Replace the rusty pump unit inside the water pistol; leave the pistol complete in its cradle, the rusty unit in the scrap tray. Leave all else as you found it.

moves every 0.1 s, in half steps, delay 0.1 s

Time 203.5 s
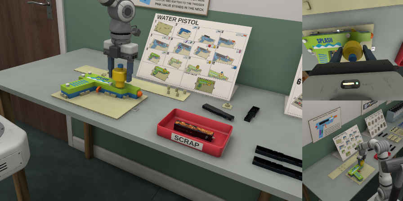C526 R480583456500600501596500472064e420470410

R500500500500388500500
R500498500500388500500
R500498500498390499500
R500500500500390500500
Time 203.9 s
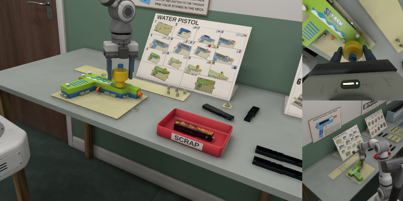C526 R480583456500600500579500561064e420470410

R500500500500388500500
R500500500500388500500
R500498500500388500500
R500500500500390500500
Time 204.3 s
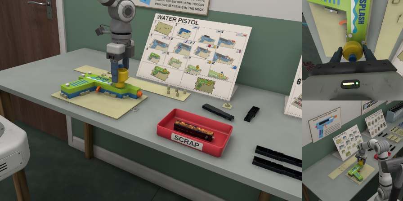C526 R480583456500600500518500598064e420470411

R500500500500390500500
R500500500502414501500
R500498500502458501500
hold
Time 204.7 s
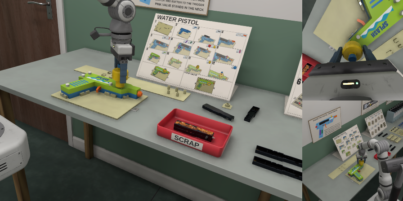C526 R480583456499600500460500592064e420470411

hold
R500500500500500500480
hold
hold
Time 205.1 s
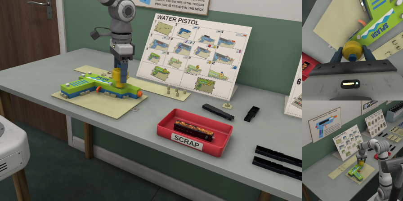C526 R480583456499600500459500591057e420470410

hold
R500500500500526500500
R500500500500570500500
R500500500500600500500
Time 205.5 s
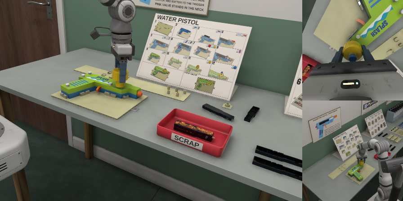C526 R480583456499600500492500600056e420470410

R500500500498610499500
R500500500498610499500
R500500500500610500500
R500502500500612500500
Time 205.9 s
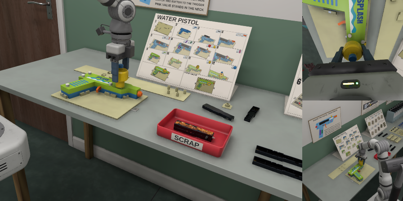C526 R480583456500600501560500580056e420470410

R500502500498612499500
R498502499500612500500
R498502499500612500500
R498502499499610502500
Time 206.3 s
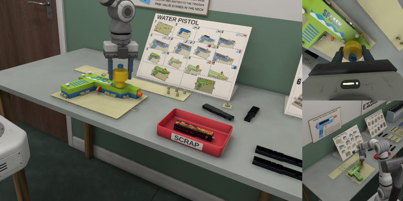C526 R480583456500600501600500509056e420470410

R498502499499610502500
R498502499499612502500
R498502499499612502500
R498502499499612502500
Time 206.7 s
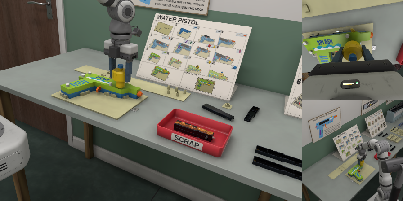C526 R480583456500600500574500433056e420470410

R498502499500612500500
R498502499500610500500
R498502499502610501500
R498502499502612501500
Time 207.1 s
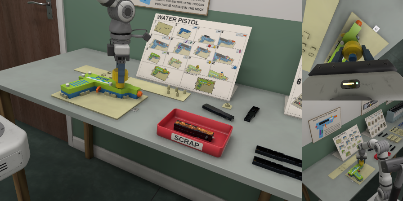C526 R480584456500600500500500400056e420470411

R498502499502612501500
R500502500502612501500
R500502500502612501500
R500502500502610501500
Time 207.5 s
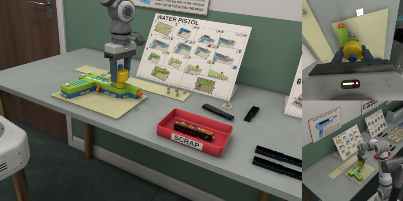C526 R480584456500600500426500433056e420471411

R500502500500610500500
R500502500500612500500
R500502500501612498500
R500502500501612498500
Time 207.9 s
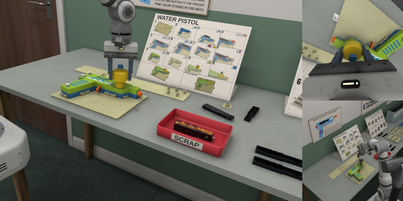C526 R480584456500600500400500509056e420471411

R500502500501612498500
R500502500501586498500
R500502500501542498500
hold
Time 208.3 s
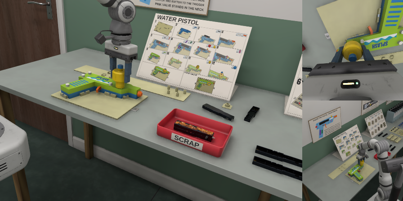C526 R480584456499600500423500564056e420471411

hold
R500502500500500500510
R500502500500500500508
hold
hold
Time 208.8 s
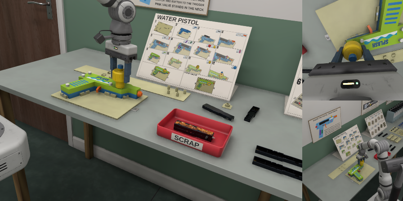C526 R479584456499600500424500565064e420471411

R500498500501492498500
R500498500501456498500
R500500500500416500500
R500500500500398500500
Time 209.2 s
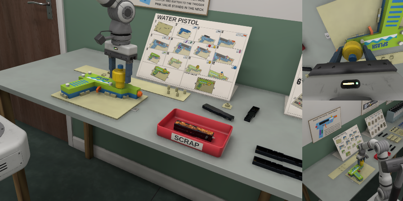C526 R480584456500600500411500546064e420471411

R500500500500396500500
R498498499500396500500
R500500500500396500500
R500500500500396500500
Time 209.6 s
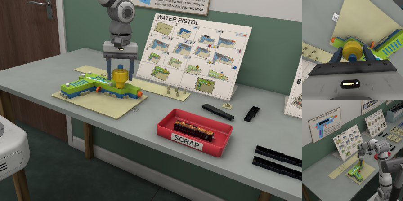C526 R479584456500600500408500461064e420470411

R500500500500396500500
R500498500500396500500
R500498500500396500500
R500500500500396500500
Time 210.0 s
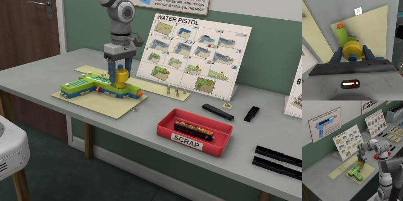C526 R479584456500600500453500412064e420470411

R500500500500396500500
R500500500500396500500
R501498498500404500500
R501500498500440500500
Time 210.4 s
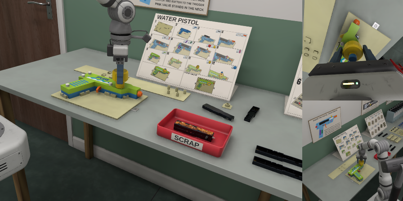C526 R480584456500600501528501404064e420470411

R500500500
hold
R500500500498500499480
hold
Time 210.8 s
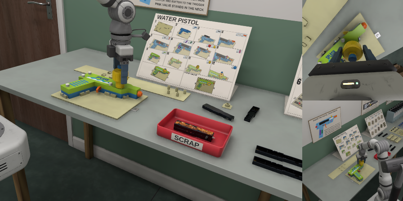C526 R480584456500600500545500410064e420471411

R500500500500500500500
hold
hold
hold
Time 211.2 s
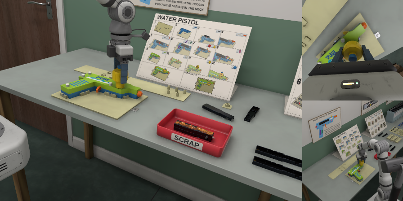C526 R480584456500600500545500411056e420471411

R500498500500508500500
R500498500500546500500
R500500500502586501500
R500500500500604500500
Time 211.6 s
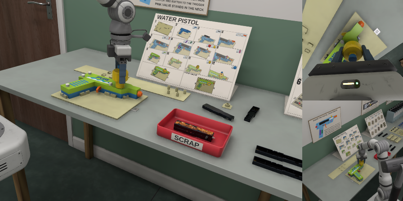C526 R480584456500600500513500401056e420471411

R500500500500608500500
R500500500500608500500
R500500500500608500500
R500500500500608500500
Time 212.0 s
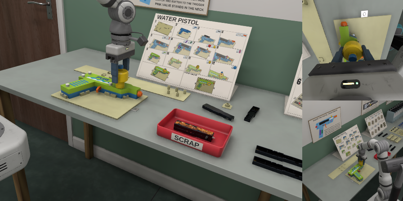C526 R480584456500600500437500422056e420471411

R500500500500608500500
R500500500500610500500
R500500500500602500500
R500500500500564500500
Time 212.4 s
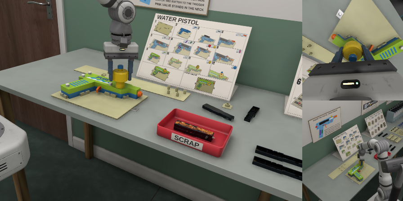C526 R480584456500600500401500488056e420471411

hold
R500500500500510500500
hold
R500500500500510500519
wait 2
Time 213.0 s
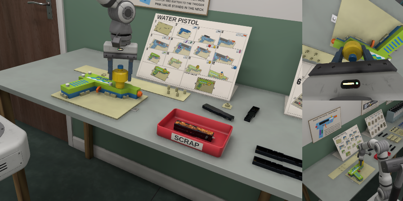C526 R480584456500600500400500497059e420471411

hold
hold
hold
R498496499
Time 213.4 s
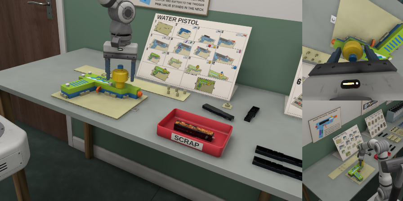C526 R480584456500600500400500500074e420471411

R498474499
R500448500
R500420500
R499404497
